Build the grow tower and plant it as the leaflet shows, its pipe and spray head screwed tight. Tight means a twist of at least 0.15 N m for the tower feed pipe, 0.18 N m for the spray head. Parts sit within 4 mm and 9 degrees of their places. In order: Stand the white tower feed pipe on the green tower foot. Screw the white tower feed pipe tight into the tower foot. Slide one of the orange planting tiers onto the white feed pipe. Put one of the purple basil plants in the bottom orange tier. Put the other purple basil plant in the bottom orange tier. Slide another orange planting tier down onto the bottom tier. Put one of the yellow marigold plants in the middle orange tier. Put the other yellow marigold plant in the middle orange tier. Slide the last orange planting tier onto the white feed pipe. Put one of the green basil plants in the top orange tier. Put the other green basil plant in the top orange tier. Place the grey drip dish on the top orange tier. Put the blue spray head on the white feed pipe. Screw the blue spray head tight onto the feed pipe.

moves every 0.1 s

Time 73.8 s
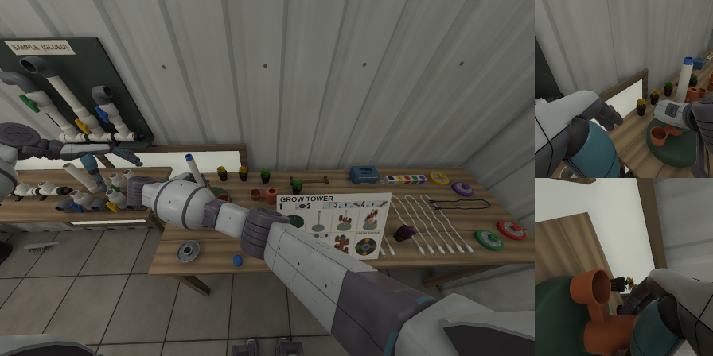C549 R427666370566575504496499600052t520521653i530593654m506593654e500617300 L361629364537591480452500412119t522514652i530370654m506370654e337581242

hold
R501502500t502513498i500492499m500495499
R501501500t500499500i500499500m500499500e502497505
Ri500501500m500501500e502497505
hold
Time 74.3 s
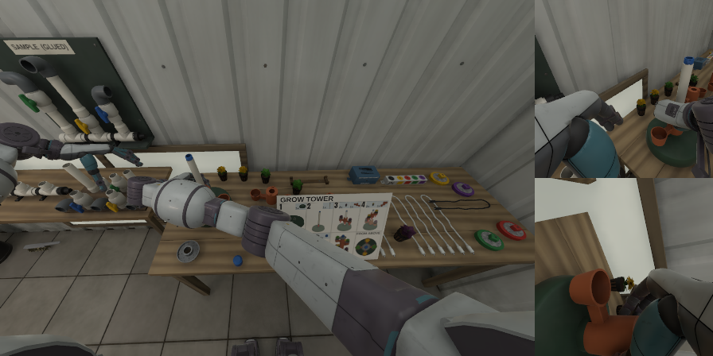C549 R428666370566575504496499600056t520518653i530594655m505594654e500616301 L361629363537591480452500412119t522514652i530370654m506370654e337581242

Rt500501500i500501500m500501500
R500499500t501500500i500501500m500501500e500495505
R495497500t500496500i500505500m500505500e497491507
R490493500500500501500t501492500i500510500m500509500e493487507
